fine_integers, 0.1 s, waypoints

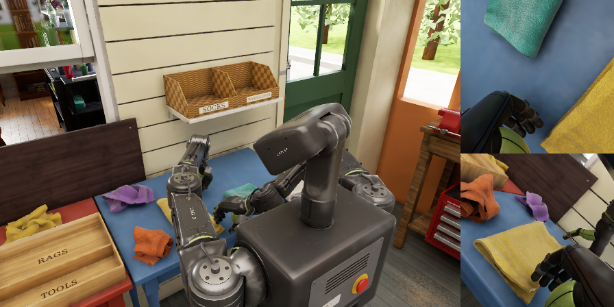R 403 -19 840, 26 10 -96, 90 34 28, 38, tips 15 20 124, 21 73 125, 4 73 125, -12 73 122, -28 76 109. L 647 -23 848, 37 51 -77, -1 84 55, 37, tips 15 -21 124, 21 -73 125, 4 -73 125, -12 -74 122, -28 -75 109. Base. Camera -300 399 1536, 75 -47 -46, -54 -84 -2
40318,-1931,84016,16844,24333,3557,3805,1500,2025,12448,2090,7309,12534,394,7350,12538,-1246,7344,12182,-2775,7555,10933,64731,-2316,84776,1373,26510,7938,3747,1517,-2061,12435,2074,-7308,12544,388,-7308,12513,-1218,-7400,12185,-2776,-7545,10918,0,0,0

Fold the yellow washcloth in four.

39841,-3251,86681,18026,23959,2774,3835,1513,1989,12449,2087,7324,12532,397,7365,12535,-1243,7358,12179,-2769,7580,10932,64237,-3250,87353,-423,27057,5714,3779,1530,-2023,12437,2071,-7323,12542,391,-7322,12509,-1215,-7414,12181,-2783,-7566,10918,12,-2,1
